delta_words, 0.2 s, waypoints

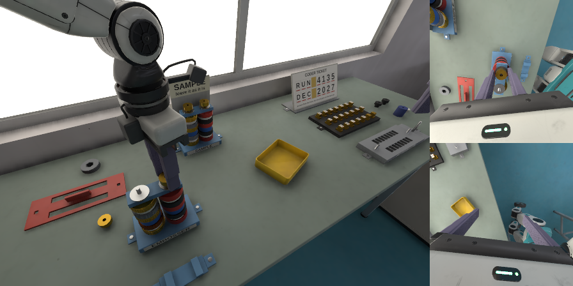R 346 157 201, 0 100 0, 5 0 -100, 128. L -98 306 244, 0 100 0, 67 -1 -75, 37. Base. Head -4 41. Camera 1328, 0 66 75, 100 0 0

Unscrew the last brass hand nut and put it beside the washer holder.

R left 1 up 1 away 1 L left 1 tipaway 0 open 9 B500500500
